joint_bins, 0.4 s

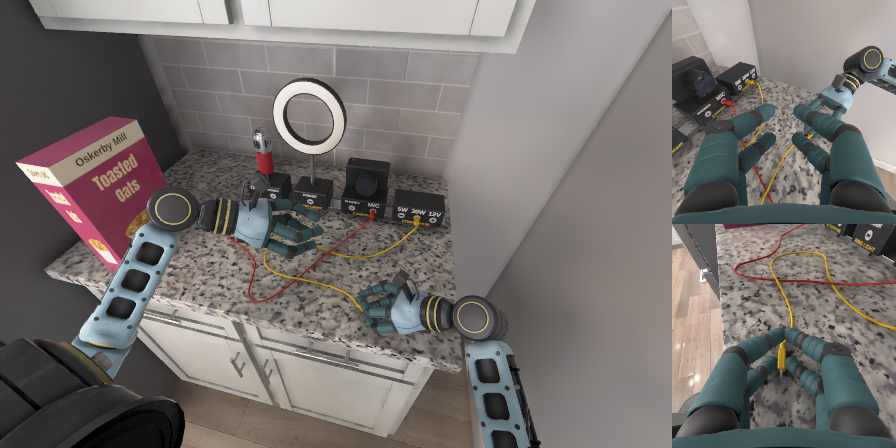R joints 13 -4 -26 95 49 -74 35, 443 116 28, 10 84 -53, 99 -12 -1, 0, tips 19 -5 131, 19 8 131, -19 8 131, -19 -14 132. L joints -9 34 26 129 89 -74 52, 444 240 187, 56 -72 -40, -79 -61 0, 18, tips 18 17 131, 19 -17 131, -19 -17 131, -19 17 131. Torso joints 763. Base. Camera 126 37 554, 66 31 -68, 43 -90 0

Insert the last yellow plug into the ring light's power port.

130 127 128 135 126 122 135 0 128 128 128 128 128 128 128 128 128 128 128 128 127 128 129 129 128 128 128 41 128 128 128 128 128 128 128 128 128 128 128 128 128 128 128 128
